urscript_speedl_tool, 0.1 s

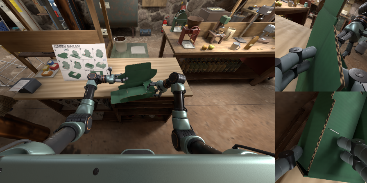R 108 571 432, -50 83 25, -56 -53 64, 52, tips 0 -36 145, 12 31 147, -12 36 147. L -79 491 493, 98 11 14, 16 -31 -94, 0, tips 0 -3 140, 12 -14 144, -12 -23 145. Base. Head 0 53. Camera 1485, 0 80 60, 100 0 0

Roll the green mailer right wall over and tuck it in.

speedl(in_tool([-0.007, -0.006, -0.012, 0.19, 0.13, -0.03]), a=5) # right
rq_move(153) # right
set_thumb([0.000, -0.011, 0.001]) # right
set_index([0.000, 0.000, 0.000]) # right
set_middle([0.000, 0.000, 0.000]) # right
speedl(in_tool([0.000, 0.000, 0.000, 0.00, 0.00, 0.00]), a=5) # left
rq_move(255) # left
set_thumb([0.000, 0.000, 0.000]) # left
set_index([0.000, 0.000, 0.000]) # left
set_middle([0.000, 0.000, 0.000]) # left
set_base([0.000, 0.000, 0.00])
set_head([0.00, 0.00])
